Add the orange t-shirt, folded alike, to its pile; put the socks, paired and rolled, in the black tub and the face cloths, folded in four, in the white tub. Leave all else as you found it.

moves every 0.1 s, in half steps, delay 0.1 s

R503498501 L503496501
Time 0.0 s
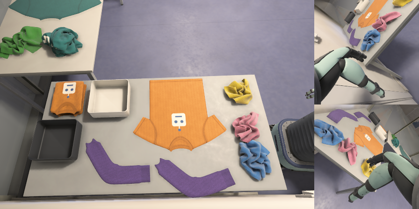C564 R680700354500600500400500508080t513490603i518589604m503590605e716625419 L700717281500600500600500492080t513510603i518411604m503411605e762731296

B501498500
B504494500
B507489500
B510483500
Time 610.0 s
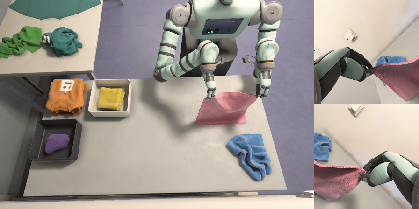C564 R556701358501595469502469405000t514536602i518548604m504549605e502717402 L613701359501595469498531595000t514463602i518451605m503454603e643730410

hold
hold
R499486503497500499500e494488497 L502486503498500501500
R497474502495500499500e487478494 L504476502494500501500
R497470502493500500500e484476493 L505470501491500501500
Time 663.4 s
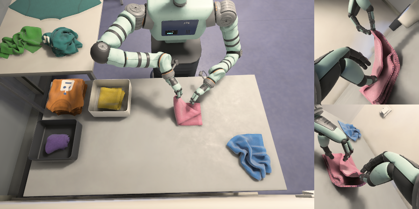C564 R522729375511598482548479415000t514535603i519548605m503547604e438662394 L544746373462581455552559562028t513481604i518440605m503441605e615750461

L478514499500496500500e470512501
L478514499e472510500
L477512497e474508499
L483508494e480504493
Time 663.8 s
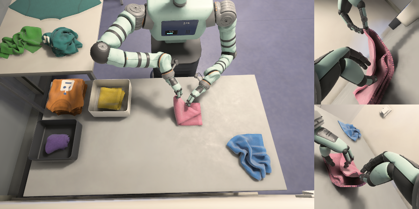C564 R522729375511598482548479415000t514535603i519548605m503547604e438662394 L539750372463581454551559563028t513481604i518440605m503441605e609752461

L488500491e488502486
L489498488e490502483
L489496488e489502481
L489496488e488500484
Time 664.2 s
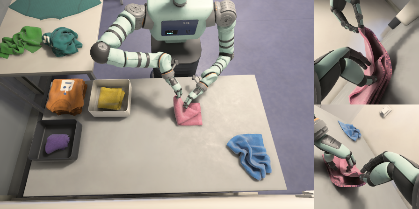C564 R522729375511598482548479415000t514535603i519548605m503547604e438662394 L536751369463581454551559563028t513481604i518440605m503441605e607753458

L489498488e488500484
L489496488e490500483
L490496490500498500500e490500483
L493494492t500494499i500503499m500502499e493500488
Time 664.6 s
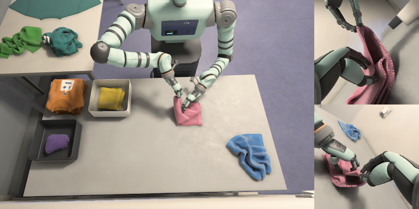C564 R522729375511598482548479415000t514535603i519548605m503547604e438662394 L534751366463581454551559563028t513481604i518440605m503441605e604753455

L498490497t501489498i500506499m500504499e497500490
L500488500t501484496i500510498m500505498e499498494
L500490500t501486496m500505499e499498494
Lt501493498
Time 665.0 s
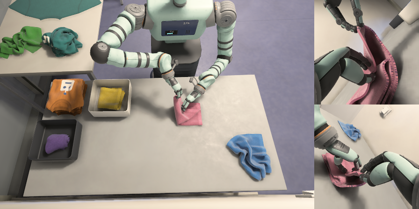C564 R522729375511598482548479415000t514535603i519548605m503547604e438662394 L533750365463581454550559563015t513472603i518446604m503444604e604753454

Lt499511503i500494502m500497502
L499496503t499514504
Li500493502
hold
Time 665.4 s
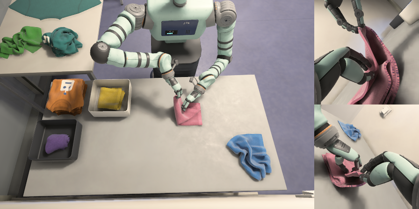C564 R522729375511598482548479415000t514535603i519548605m503547604e438662394 L533749365463581454550559563019t513476604i518444605m503443605e603753454

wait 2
Lt500496500i500502500m500501500
L501498502t501491498i500505499m500503499
Lt501486497i500508498m500505499
Lt501486496i500509497m500505498
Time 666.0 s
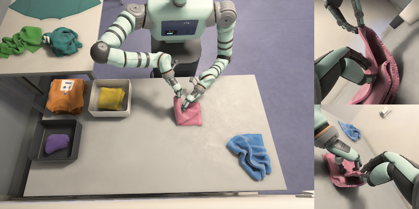C564 R522729375511598482548479415000t514535603i519548605m503547604e438662394 L533749365463581454550559563020t513476604i518444605m503443605e604753454

hold
L498498501m500503499
hold
L501498502i499502500
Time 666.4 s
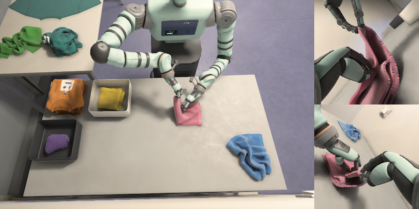C564 R522729375511598482548479415000t514535603i519548605m503547604e438662394 L533750365463581454550559563001t514464601i518452603m503449604e603753454

L501500502t500497499i499503500m500501500
Lm500501500
L499498503t500496499i500504499m500502500
hold
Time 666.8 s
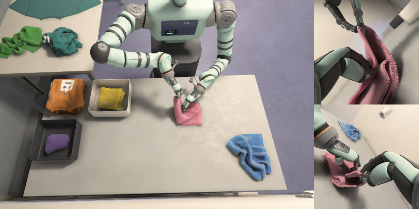C564 R522729375511598482548479415000t514535603i519548605m503547604e438662394 L533750365463581454550559563000t513462601i517453603m503451604e604753454

hold
Lt501497500i500503499m500501500
Lm500501500
Lt501497499
Lt501496499i500504499m500502500
hold
R507502500498502501500 L506492494501506497500
R513506499498504501500 L513486483502512496500i499505499m500501500
R519508496500506500500 L518484478504514495500t501496498
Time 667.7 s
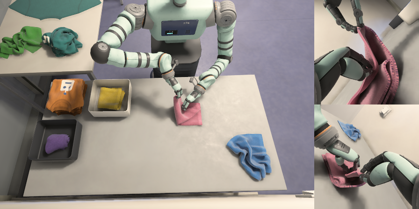C564 R523729375510598482548479415000t514535603i519548605m503547604e439663393 L534750365463581455552558563000t513461602i518453604m504454604e605752453

R519508496500506500500e528506489 L516484479504514495500i500506498m500501500
R517508497500506500500e526506490 L514484480503514498500t501495498i500506498m500502500
R517508497500506500500e525510491 L514486480503514498500
R519508496500506500500e525512491 L514488480504514495500t500507503i500498501m500499501
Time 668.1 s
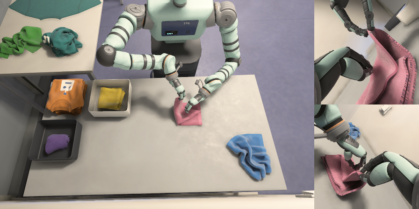C564 R527732374509598481543479412000t514535603i519548605m503547604e446665390 L538747359461584462561555558000t513461601i518454604m503455604e617743439

R519510496500504500500e527512491 L516490479504514495500t500503503i500502501m500502501
R518510495499504498500 L516492479502514496500
R519508494499506498500 L514492480502512496500t500499501i500504500m500504501
R520508495500506500500 L514494480502514496500t500498499m500501500
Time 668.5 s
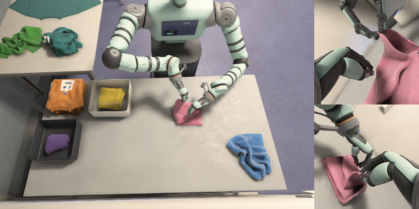C564 R531735372509598481540479411000t514535603i519548605m503547604e451667389 L541746355460586469568551552000t513465604i518455606m503456605e623735431

R517508497498506501500 L512496481502516496500t501492497i499506498m500502499
R509504499497504499500 Lt501486495i499509496m500504498
Lt500494498i500505498m500501499
Lt501497499i500503499
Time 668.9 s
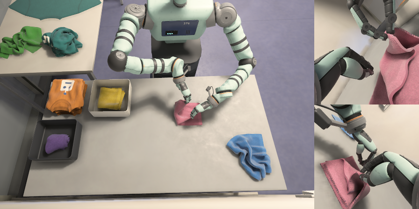C564 R535737371508598480537478409000t514535603i519548605m503547604e455669388 L543745351459587473573549547000t512463604i518456605m503458605e626731427

hold
R497496502 L502494503t501497499
R488494507500496500500 L513484511498498501500t500499499i500501499m500499500
R477490513500494500500 L523472519498494501500t500503500i500499500m500497501
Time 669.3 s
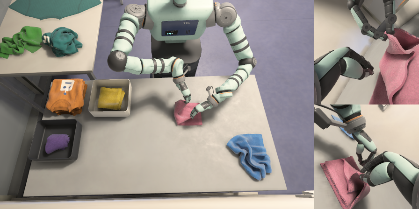C564 R534736371508598480537478410000t514535603i519548605m503547604e453669388 L544745352459587473573549547000t513463604i518456606m503458604e627730428

R472488516500492500500 L525468523499492503500t500508500i500494500m500493501
R471490514500492500500 L522470527498492504500t500505501i500497500m500496501
R473492513500492500500 L518476524498492504500t500508501i500493500m500493500
R475492512501492502500 L516482523499494503500t500503500i500497500m500497500
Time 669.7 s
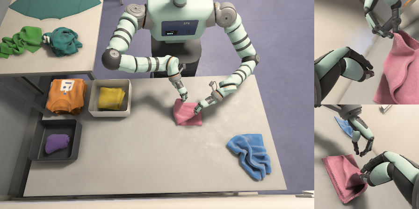C564 R529735374509598480542478412000t514535603i519548605m503547604e447668389 L549739356459586470570551550004t512469604i518452605m503452605e631730432

R476494514503490501500 L511486524499494503500t500506500i500494500m500494500
R477496516502490499500 L505490525497492502500t500502500i500499500m500498500
R478496515500492500500 L499496526497492502500t500505500i500495500m500495500
R477496513498494501500 L496500525498492504500t500502500i500498500m500498500
